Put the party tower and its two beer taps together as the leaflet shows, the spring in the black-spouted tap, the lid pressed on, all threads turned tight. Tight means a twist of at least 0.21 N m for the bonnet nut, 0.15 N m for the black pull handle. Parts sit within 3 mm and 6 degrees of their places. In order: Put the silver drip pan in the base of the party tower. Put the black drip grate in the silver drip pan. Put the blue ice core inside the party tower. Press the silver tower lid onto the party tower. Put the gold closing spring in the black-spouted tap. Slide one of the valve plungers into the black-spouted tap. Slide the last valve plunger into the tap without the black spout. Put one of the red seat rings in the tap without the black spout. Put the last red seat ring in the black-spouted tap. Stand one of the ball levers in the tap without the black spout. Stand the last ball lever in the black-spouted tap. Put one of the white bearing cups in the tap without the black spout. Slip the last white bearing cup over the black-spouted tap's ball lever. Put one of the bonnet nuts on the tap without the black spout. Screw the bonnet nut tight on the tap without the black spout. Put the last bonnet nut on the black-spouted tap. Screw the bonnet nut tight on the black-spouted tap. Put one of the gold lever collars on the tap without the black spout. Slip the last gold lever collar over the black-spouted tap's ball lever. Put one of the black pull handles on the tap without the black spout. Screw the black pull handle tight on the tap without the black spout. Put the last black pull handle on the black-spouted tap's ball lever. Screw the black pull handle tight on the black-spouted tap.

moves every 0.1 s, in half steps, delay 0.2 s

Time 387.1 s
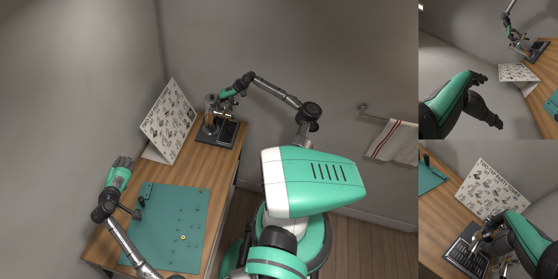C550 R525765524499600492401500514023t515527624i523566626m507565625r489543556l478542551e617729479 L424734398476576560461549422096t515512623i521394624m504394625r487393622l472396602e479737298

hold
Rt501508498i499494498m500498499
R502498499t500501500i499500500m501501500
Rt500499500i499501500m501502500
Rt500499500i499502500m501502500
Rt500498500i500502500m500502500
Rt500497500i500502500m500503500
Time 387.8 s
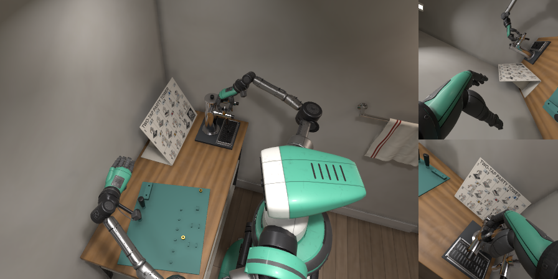C550 R526765524499600492401500514026t514525624i523567626m506566625r489543556l478542551e617729478 L423734398476576560461549422096t515512623i521394624m504394625r487393622l472396602e479737298

Rt500497500i500503500m500503500
R500500500t500499500i500503500r500500501l500500501
Rm500502500r500499502l501498503
Rr501498506l501497504
R505502490504500499500i500500499r500499504l501499504
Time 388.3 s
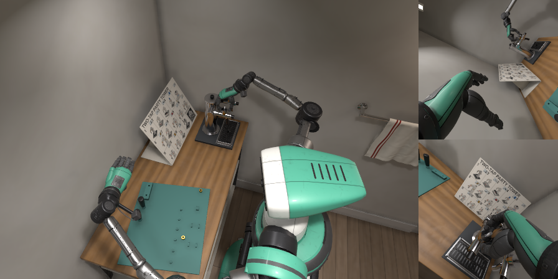C550 R526765524499600492401500514033t514522624i523571626m507570625r489543556l478542551e617729478 L424734398476576560461549422096t515512623i521394624m504394625r487393622l472396602e479737298

R517506474514500498500t501500500l500500502
R521506479516500499500i500499500r500500502l500500502
R515502508
R513502534502500499500m500493499r500500502
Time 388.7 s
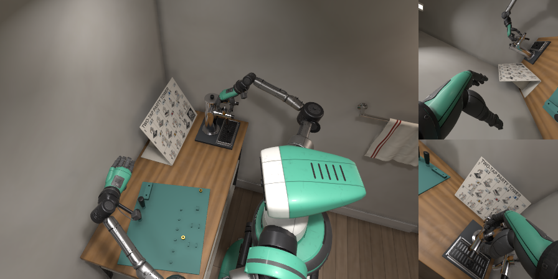C550 R527766522500600496401500514034t514523624i523571625m506573625r490541561l478540556e620729477 L423735398476576560462549422096t515512623i521394624m504394625r487393622l472396602e479737298

R517502549m500492499r500500502l501500502
R498502542i499495499m500493499r500500502
R456502522i499491498m500498499
R439500494i499494499m500501500r500499501l500500501
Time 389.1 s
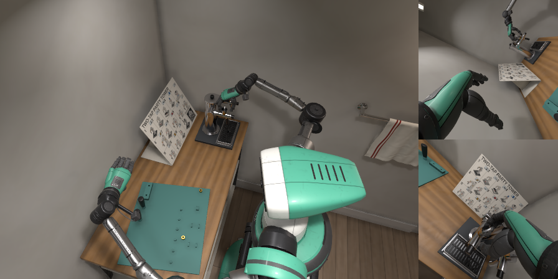C550 R529766526500600500401500513036t515523624i525578626m506571625r490541563l478539557e620729477 L423735398476576560462549422096t515512623i521394624m504394625r487393622l472396602e479737297

R462498472i500499500r500499501
R482500464i500501500m500510502
R485500459t504504500i500502500m500505501
R502498460t509507500m500501500
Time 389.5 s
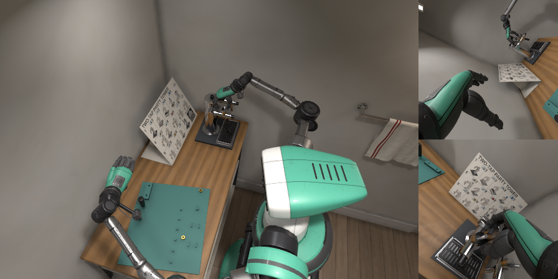C550 R522766527500600500401500514033t511520624i523569625m506567625r490540565l478539559e615729480 L424734398476576560461549422096t515512623i521394624m504394625r487393622l472396602e479737298

R538498467t512513500e544502478
R552498492t510515499
R539498524t503506499
R520500544t498499500
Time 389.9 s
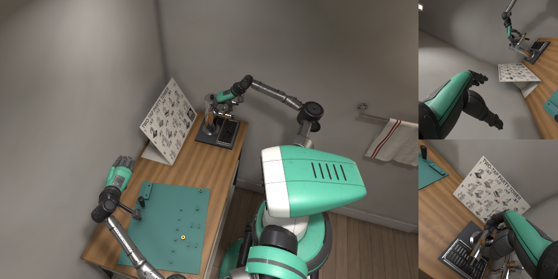C550 R524766520500600500401500513036t515520625i523571625m506572625r490540565l478539559e620729477 L424734398476576560461549422096t515512623i521394624m504394625r487393622l472396602e479737298

R518502553m499493499
R497502543i499495500m499494499
R456500520i499491500m500498500
R437498492t499499500i500494500m500501500
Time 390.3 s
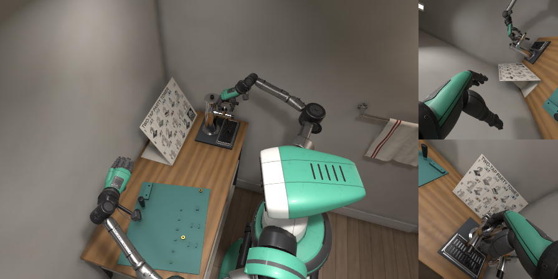C550 R529766526500600500401500513035t516525624i525578626m506572625r490540565l478539559e620729477 L423735398476576560462549422096t515512623i521394624m504394625r487393622l472396602e479737297

R462500472i500499500
R482502464i500501500m500509502
R485502459t504504500
R502498460t509507500m500501500
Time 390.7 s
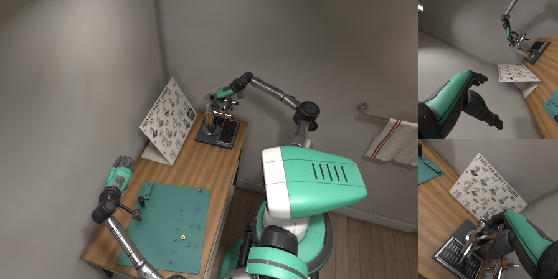C550 R522766528500600500401500514031t513521624i524569626m506564624r490540565l478539559e615729480 L424734398476576560461549422096t515512623i521394624m504394625r487393622l472396602e479737298

R538498467t512512500m500499500
R552498492t511515499
R537500524t503505500
R520500544t498499500
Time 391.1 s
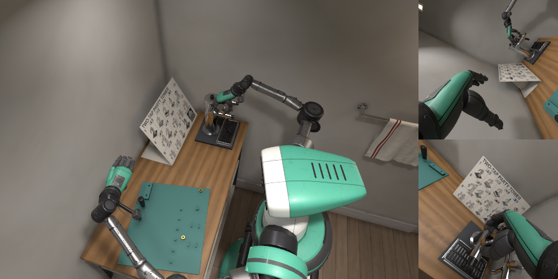C550 R523766521500600500401500514039t512516625i524570626m506572625r490540565l478539559e620729477 L424734399476576560461549422096t515512623i521394624m504394625r487393622l472396602e479737298

R518502553m500493498
R498502542i499496499m500494498
R456502520i498492498m500498499
R439500494i499494499m500501500
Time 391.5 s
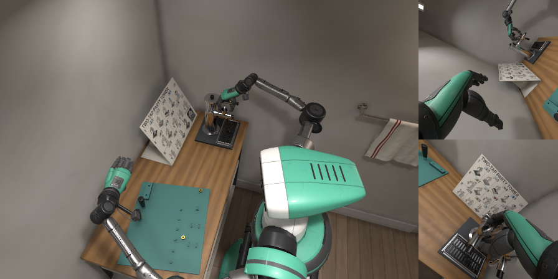C550 R529766526500600500401500513035t516524624i525578626m506572626r490540565l478539559e620729477 L423735398476576560462549422096t515512623i521394624m504394625r487393622l472396602e479737297

R460498473i500499500r500500501
R482500464m500509502
R485502457
R502500460t509506500i500501500m500501500e519506492
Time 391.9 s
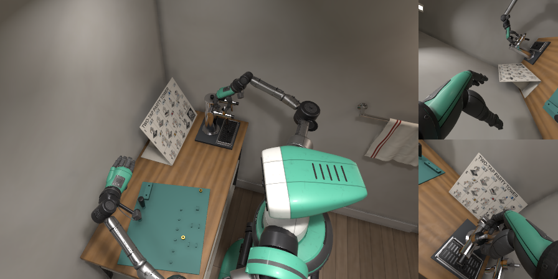C550 R522766527500600500401500514033t512520624i523569625m507568624r490540566l478539559e615729480 L424734398476576560461549422096t515512623i521394624m504394625r487393622l472396602e479737298

R538498467t512512500m500499500
R552496492t510515499
R539498524t503506499
R520502544t499499500
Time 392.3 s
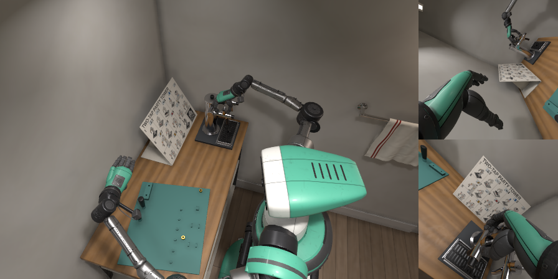C550 R524766520500600500401500513036t515520625i524570625m507572625r490540566l478539559e620729477 L424734398476576560461549422096t515512623i521394624m504394625r487393622l472396602e479737298

R517502554t497497501m499493499
R497502543m499494499
R456500520i499492499m500498500
R439498492i499495500m500501500
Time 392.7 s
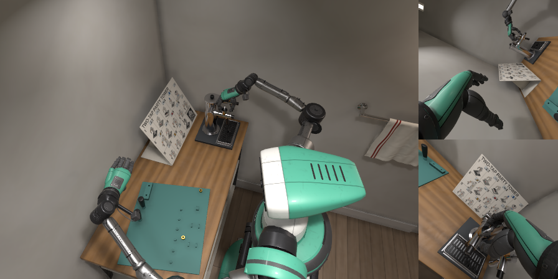C550 R529766526500600500401500513035t517524624i525577626m507572625r490540566l478539559e620729477 L423735398476576560462549422096t515512623i521394624m504394625r487393622l472396602e479737297

R462498472i500499500
R482502464m500509502
R485502459i500501500m500504501
R502500460t509506499i500501500m500501500
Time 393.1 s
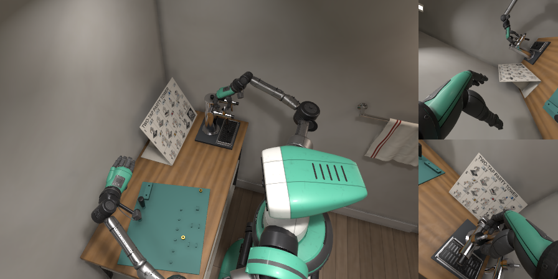C550 R522766527500600500401500514034t511520625i523570625m506568625r490540566l478539559e615730480 L424734398476576560461549422096t515512623i521394624m504394625r487393622l472396602e479737298

R538498467t513512499m500499500
R552498492t511515499
R538500522t503505500
R520502544t498499500
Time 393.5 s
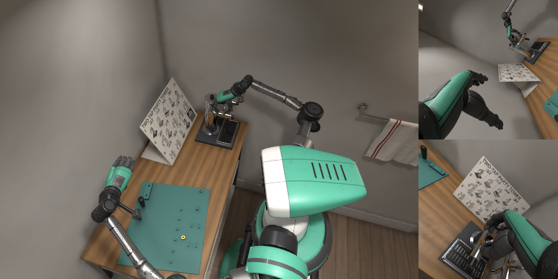C550 R524766520500600500401500513036t515520624i523571625m506572625r490540566l478539559e620729477 L424734398476576560461549422096t515512623i521394624m504394625r487393622l472396602e479737298

R518502553m499493498
R506502534t497497500m500494498
R481502491i499491499m500499499
R467500468i499491499m500501500
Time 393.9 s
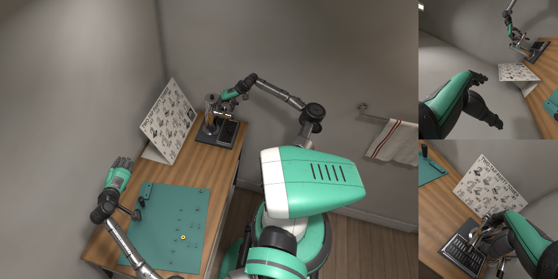C550 R529766526500600500401500513035t517524624i525578626m506572626r490540566l478539559e620729477 L423735398476576560462549422096t515512623i521394624m504394625r487393622l472396602e479737297

R477498474
Ri500498500
Ri500502500
hold
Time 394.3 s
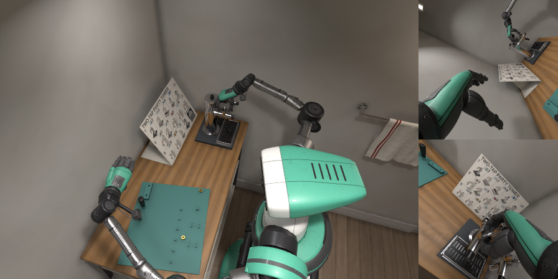C550 R525766524500600500401500514032t515523624i523568625m506571625r490540566l478539559e619729478 L424734398476576560461549422096t515512623i521394624m504394625r487393622l472396602e479737298

Ri500502500
hold
R508498491
R520500477e527504485
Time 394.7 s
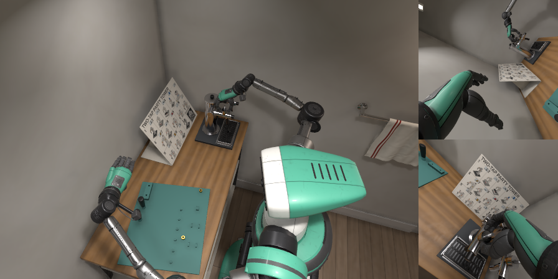C550 R525766524500600500401500514033t515522624i523570625m506571625r490540566l478539559e619729478 L424734398476576560461549422096t515512623i521394624m504394625r487393622l472396602e479737298

R526500482
R518500511m500499500
R513500536m500494499
R518502551m500492499
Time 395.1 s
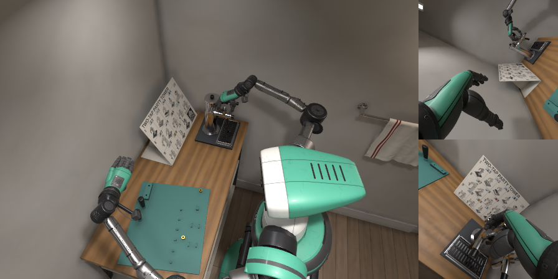C550 R528766521499600500401499514036t515522624i524571625m506576626r490540566l478539559e622729476 L423735398476576560462549422096t515512623i521394624m504394625r487393622l472396602e479738298

R498502542m500494499
R456502522i498491499m500499500
R438498494i499494499m500501500
R460498473i500499500
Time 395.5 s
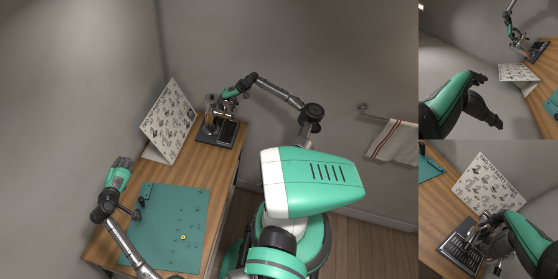C550 R529766529500600500401500514034t515522624i524574626m506570625r490540566l478539559e619729477 L423735398476576560462549422096t515512623i521394624m504394625r487393622l472396602e479738297

R482502464m500510502
R485502459t504504500i501502500
R502500460t508506500m500501500
R538498467t512512500i500501500
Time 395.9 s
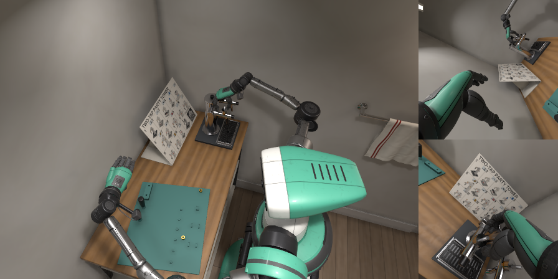C550 R522766526500600500401500514037t508518624i523570625m506570625r490540566l478539559e616729479 L424734399476576560461549422096t515512623i521394624m504394625r487393622l472396602e479738298

R552498492t511515499m500499500
R537500524t503506500
R520502544t498500500
R518502553t497497501m500493499
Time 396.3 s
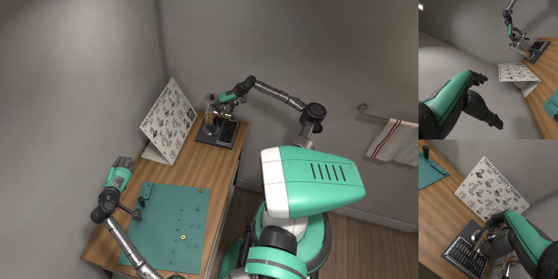C550 R527766520500600500401500514033t517524624i524571625m506574626r490540566l478539559e622728476 L423734398476576560462549422096t515512623i521394624m504394625r487393622l472396602e479738298

R498502540i499495500m500494499
R456500520t499498500i499491499m500499500
R437498492
R460498473i500499500m500504501
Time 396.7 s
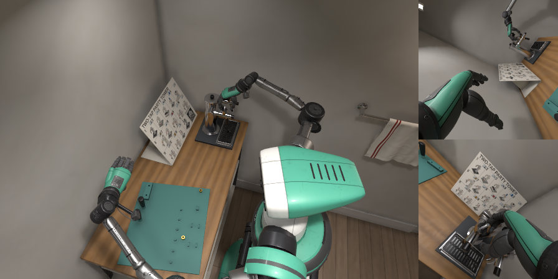C550 R529766528500600500401500514035t516524624i524577626m506571625r490540566l478539559e619729477 L423735398476576560462549422096t515512623i521394624m504394625r487393622l472396602e479738298

R482502464i500501500m500509502
R485502459t504504500
R504500459t509506500i500501500m500501500e519504492
R538500467t513512500
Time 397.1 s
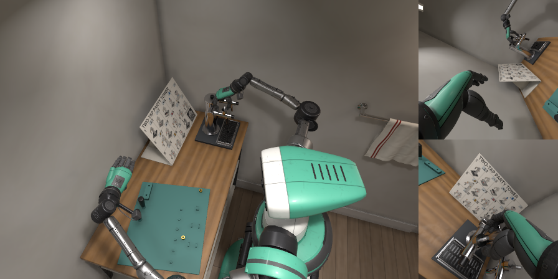C550 R522766526500600500401500514037t508518624i524570625m506570625r490540566l478539559e615729479 L424734399476576560461549422096t515512623i521394624m504394625r487393622l472396602e479738298

R552498492t511515499m500499500
R539500524t503506500
R520500544t498499500
R518502553m499493498
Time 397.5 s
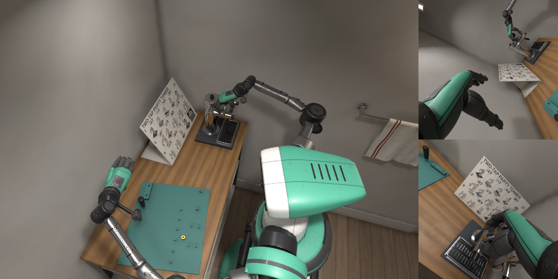C550 R527766520500600500401500514033t518524624i524571625m507574626r490540566l478539559e622729476 L423734398476576560462549422096t515512623i521394624m504394625r487393622l472396602e479738297

R497502543t497497500m499494498
R456502520i498491499m500499499
R439498492m500501500
R460498473i500499500
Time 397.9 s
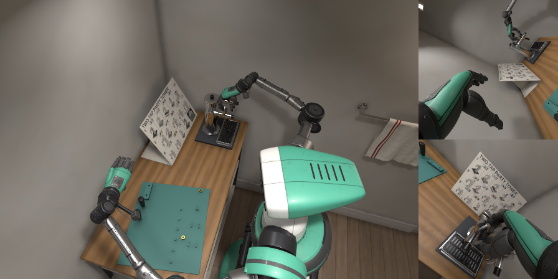C550 R529766528500600500401500514035t516524624i525577626m506571625r490540566l478539559e619729477 L423735398476576560462549422096t515512623i521394624m504394625r487393622l472396602e479738298

R481502464m500509503
R485502459
R502500460t508507500i500501500m500501500
R538498467t512512500m500499500
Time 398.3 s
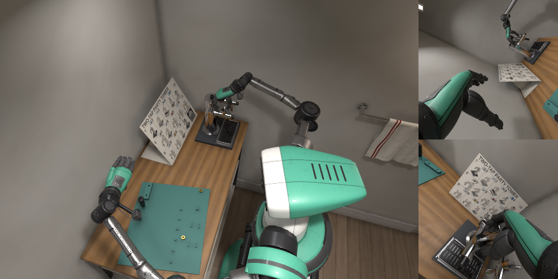C550 R522766526500600500401500514038t508517624i523570625m506571625r490540566l478539559e615729479 L424734399476576560461549422096t515512623i521394624m504394625r487393622l472396602e479738298

R552498492t511515500
R538498522t504506500
R520502544t499499500m500497499
R518502553t497497500m499493498
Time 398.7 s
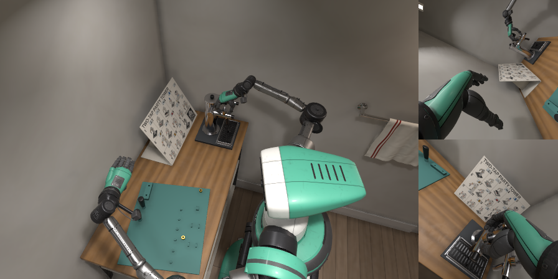C550 R526766520500600500401500514033t516522624i524570625m506571625r490540566l478539559e622728476 L423734398476576560462549422096t515512623i521394624m504394625r487393622l472396602e479738297

R498502542m500494498
R456500520i499492499m500499500
R438500494i499495499
R460500473i500499500m500504501
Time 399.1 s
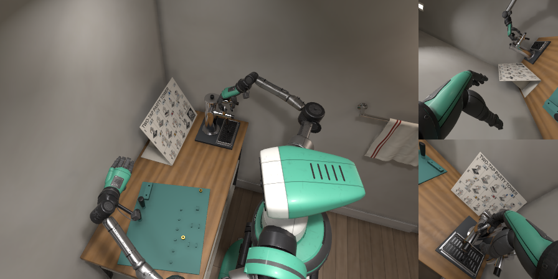C550 R529766529500600500401500514033t516523624i524574626m506570625r490540566l478539559e619729477 L423735398476576560462549422096t515512623i521394624m504394625r487393622l472396602e479738298

R482502464m500510502
R485502459e510506497
R494500468t508506500m500501500
R517498493t512511500
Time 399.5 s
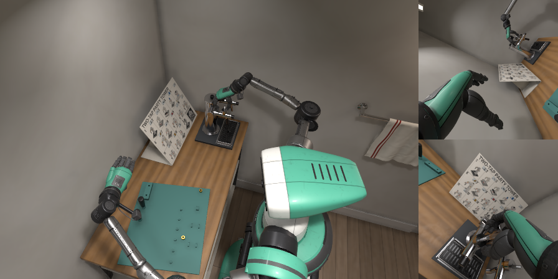C550 R522766526500600500401500514037t508518624i524570625m506570625r490540566l478539559e616729479 L424734399476576560461549422096t515512623i521394624m504394625r487393622l472396602e479738298

R528498508t512516499
R518498509t508514498m500499500
hold
Rt502508499
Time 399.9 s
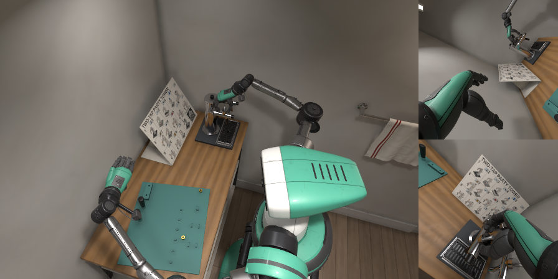C550 R524766523500600500401500514035t516521625i524570625m506572625r490540566l478539559e618730478 L424734398476576560461549422096t515512623i521394624m504394625r487393622l472396602e479737297

Rt500507499
Rt499506499
Rt498505499
Rt498505499
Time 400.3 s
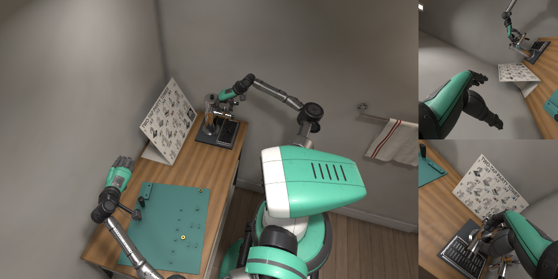C550 R525766524500600500401500514031t519525624i524570625m506571625r490540566l478539559e619730478 L424734398476576560461549422096t515512623i521394624m504394625r487393622l472396602e479737298

Rt497504499
R498500501500492500500
R497502499500480500500t497504499
R497502499500476500500
R496502499t497503500
hold
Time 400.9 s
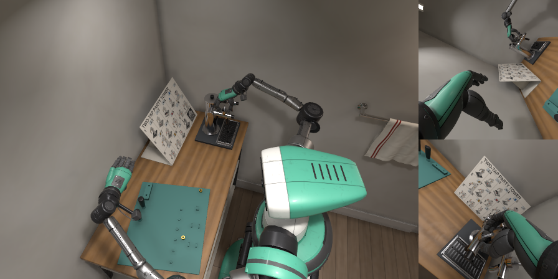C550 R525766524500600500400500508031t517525624i524570625m506571625r490540566l478539559e618730478 L424734398476576560461549422096t515512623i521394624m504394625r487393622l472396602e479737298

Rt497503500
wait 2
Rt500502500i500495500m500495500
Ri500490500m500489500
Rt501510498i500497499m500497499r500500499
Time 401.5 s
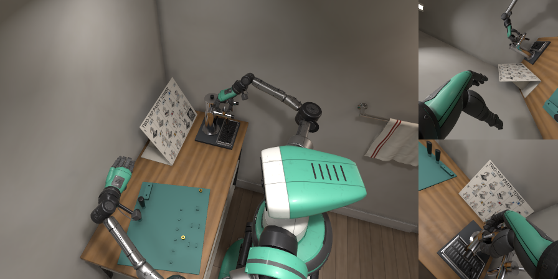C550 R525767523500600500400500501032t514523625i524570625m506571625r490540566l478539559e617730479 L424734398476576560461549422096t515512623i521394624m504394625r487393622l472396602e479737298

Rt502521494i499495498m499496497r500500497l501500498
Rt503532489i498492496m499493495
Rt503533488i498489496m499491496r500500497l501500497
R496498499500502500500t503532488i498486495m500490496r500500497
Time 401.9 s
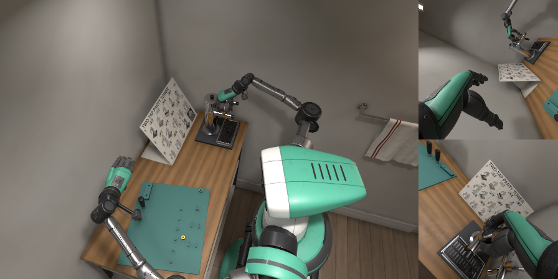C550 R525767523500600500400500501025t515525624i524565625m506565624r490540565l479539559e617730479 L424734398476576560461549422096t515512623i521394624m504394625r487393622l472396602e479737298

R496498499500508500500r500500497l500500498
R496498501501514502500m500490496r500500497l500500498
R496498501501514502500r500500497l500501498
R496498501500514500500l500501498
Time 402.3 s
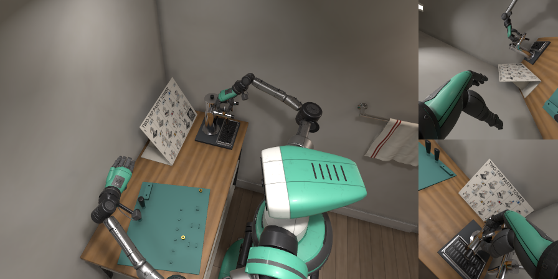C550 R525767523500600500400500503022t515527624i523565624m506564623r490540562l479540556e617730478 L424734398476576560461549422096t515512623i521394624m504394625r487393622l472396602e479737298

R494498502500516500500r500501497l500501498
R494498502500516500500
R496498501501516502500
R496498501501514502500i498487496r500501499l500501498
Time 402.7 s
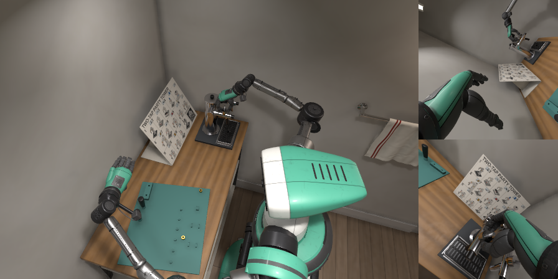C550 R525767523500600500401500512022t514527624i523565624m506564623r490540559l479541553e619729478 L424734398476576560461549422096t515512623i521394624m504394625r487393622l472396602e479737298

R496498501501514502500
R496498501500516500500
R496498501500516500500r499501499
R496498501500516500500
